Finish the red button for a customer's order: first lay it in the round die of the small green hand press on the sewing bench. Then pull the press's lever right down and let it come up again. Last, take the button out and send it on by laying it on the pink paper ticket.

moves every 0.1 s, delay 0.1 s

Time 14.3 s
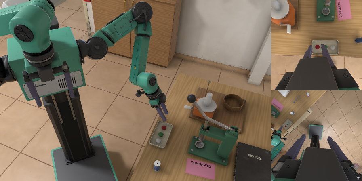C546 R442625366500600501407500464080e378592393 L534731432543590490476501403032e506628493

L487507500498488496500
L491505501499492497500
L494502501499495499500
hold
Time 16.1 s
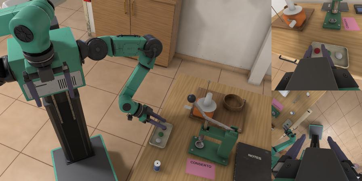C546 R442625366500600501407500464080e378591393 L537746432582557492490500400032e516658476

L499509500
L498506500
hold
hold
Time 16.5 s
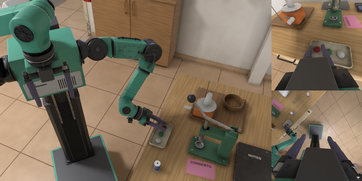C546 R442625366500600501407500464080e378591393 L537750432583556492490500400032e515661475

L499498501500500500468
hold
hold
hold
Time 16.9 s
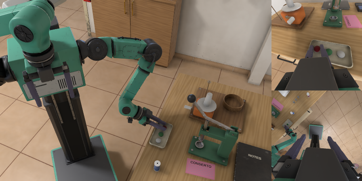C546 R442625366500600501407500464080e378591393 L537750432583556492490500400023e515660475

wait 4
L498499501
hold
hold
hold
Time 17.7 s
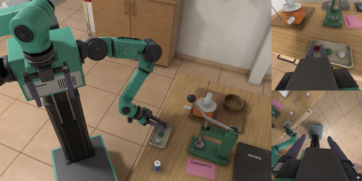C546 R442625366500600501407500464080e378591393 L536750432583556492490500400022e515660475

L501483500
L505469496
L517475484
L529487472
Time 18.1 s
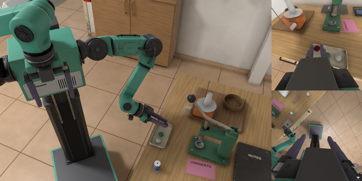C546 R442625366500600501407500464080e378591393 L540741429582556492490500400022e516655477

L535495466
L535499465
L533499466
L531499469
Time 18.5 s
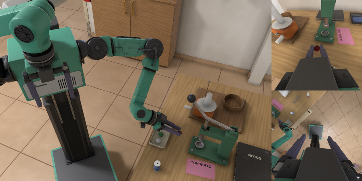C546 R442625365500600501407500464080e378591393 L556740414583556493491500400022e517658472

L527499475
L523500482
L522501489
L522501494
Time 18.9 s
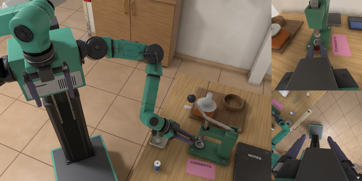C546 R442625366500600501407500464080e378591393 L566741405583556492491500400022e517661468

L519501496
L514501498
L507500500
hold
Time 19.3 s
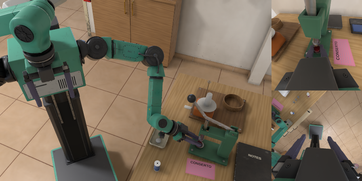C546 R442625366500600501407500464080e378591393 L575742404582556492490500400022e517663466

L499498501
hold
hold
L499502501
L500505501
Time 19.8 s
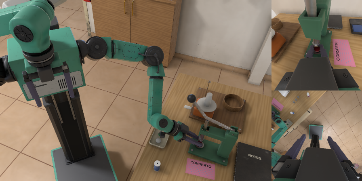C546 R442625366500600501407500464080e378591393 L575742404583556492490500400022e517663466

L500505500
L499504500
hold
hold
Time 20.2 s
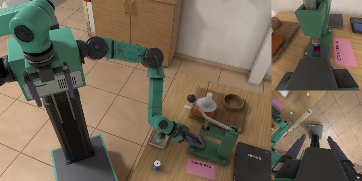C546 R442625366500600501407500464080e378591393 L575744404583556492490500400022e516664465

hold
L499499501500500500510
hold
hold
hold
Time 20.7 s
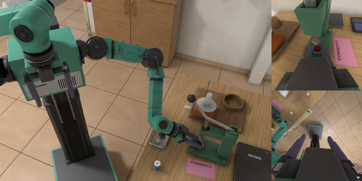C546 R442625366500600501407500464080e378591393 L575745404582556492490500400031e516664465

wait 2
L484491502
L468483504500500500519
L459477506500500501500
L456474507502499504500
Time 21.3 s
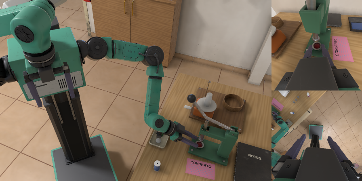C546 R442625366500600501407500464080e378591393 L566740405582557492490500401032e517660469

L464468508505498509500
L474462509506498514509
L480459510507498516500
L483458510508498517500
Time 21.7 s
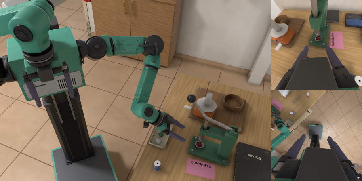C546 R442625366500600501407500464080e378591393 L553728408574567496491504400059e517652474

L486454510507499516500
L488449509506499514500
L492447508505499511500e497494508
L497447506505499509500
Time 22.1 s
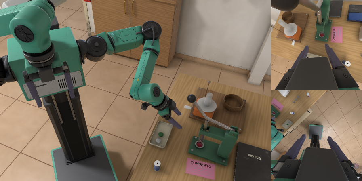C546 R442625366500600501407500464080e378591393 L547708412556582505491512401059e515643482

L501450505504499507500
L505455504503499505500
L511463501502499503500
L517473499501500502500
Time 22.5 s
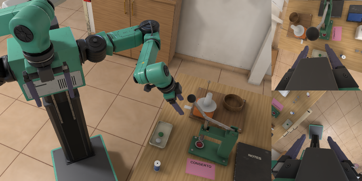C546 R442625366500600501407500464080e378591393 L549685414547588510491517402059e515642481

L518482499
L515489499
L508494499
hold
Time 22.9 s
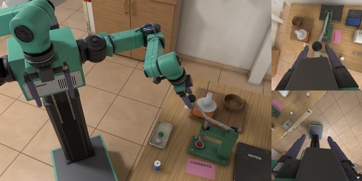C546 R442625366500600501407500464080e378591393 L556678413545589511490517402059e516643478

hold
L498499501500499500460
L498499501500499500460
L499499501500500500460
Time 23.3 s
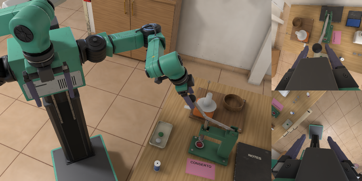C546 R442625366500600501407500464080e378591393 L556678413545589511491517402051e516643478

L499499502500500499490
L499499502500500499490
L499499502500500500490
hold
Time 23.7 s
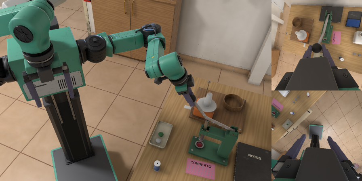C546 R442625366500600501407500464080e378591393 L556678413545588511491517402035e516643478

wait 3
L495505504
L492513505
L490519506
L489523507
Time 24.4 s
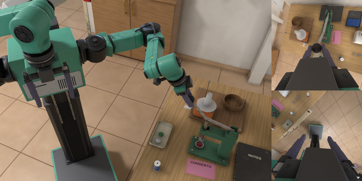C546 R442625366500600501407500464080e378591393 L554682413546588510491515402035e515642481

L490524506
L491523506
L493520505
L495516504
